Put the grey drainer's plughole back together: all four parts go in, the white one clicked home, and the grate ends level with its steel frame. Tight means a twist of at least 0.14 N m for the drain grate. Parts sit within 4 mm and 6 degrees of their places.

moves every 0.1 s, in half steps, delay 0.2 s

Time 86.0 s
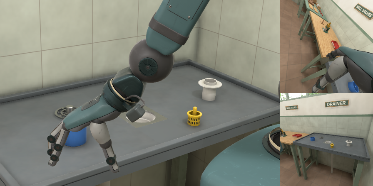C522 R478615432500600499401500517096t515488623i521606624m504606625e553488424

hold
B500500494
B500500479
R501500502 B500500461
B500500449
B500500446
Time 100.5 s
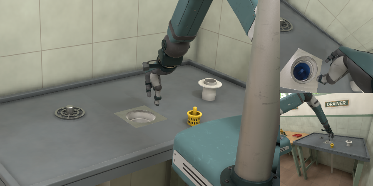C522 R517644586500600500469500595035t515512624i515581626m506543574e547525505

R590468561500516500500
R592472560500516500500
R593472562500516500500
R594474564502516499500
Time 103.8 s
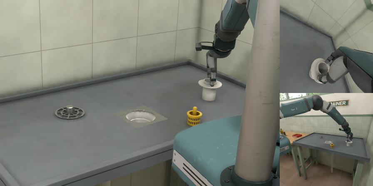C522 R566640621500600500499500600029t515515624i515575626m506543574e570542517

Ri501491499
Rt501503500i501495499
Rt501511499i501490498m500500499
Rt501520497i502484496m500500497
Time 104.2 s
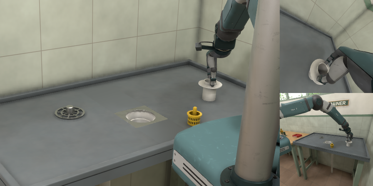C522 R566640621500600500499500600029t515513625i515570626m506543574e570542517

Rt502524496i503479494
Rm500500497
Ri503478494m500500497
Rm500500497
Rm500500497
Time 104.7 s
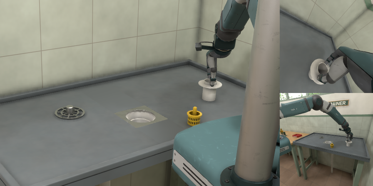C522 R566640621500600500499500600026t515515624i515570626m506543571e570542517

hold
Rm500500497
R500502500
R500494500m500500497
R496484498
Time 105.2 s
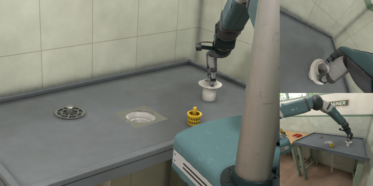C522 R566640621500600500499500600026t515515625i515569626m506543567e570542517

R484472488500498500500
R468468477500494500500m500501499
R447470463500490500500
R429478453500488500500
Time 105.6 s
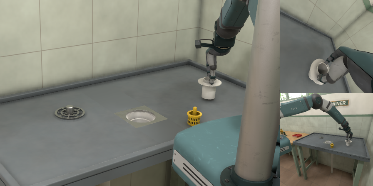C522 R564637620500600500499500600026t515515625i515569626m506543564e570539515

R418484445500486500500
R412488442500486500500
R411494440498484501500
R410496439498484501500
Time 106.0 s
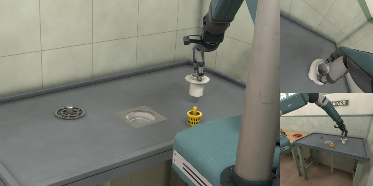C522 R551632610500600500490500600027t515515625i515569626m506544563e564528510

R410500439498484501500
R410502439500482500500
R408506440500482500500
R411510440498484501500
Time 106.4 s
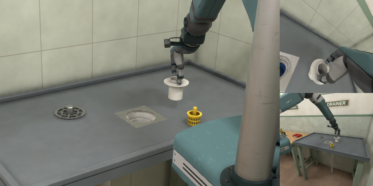C522 R532631596500600500478500598027t515515625i515569626m506544563e556521504

R419512447498484501500
R433516455500486500500
R452522468500490500500
R469524481498494501500
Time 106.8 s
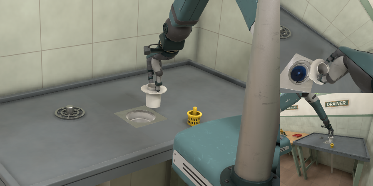C522 R514633584500600500466500594027t515515625i515569626m506544563e548518499

R485514490
hold
R499498498
hold
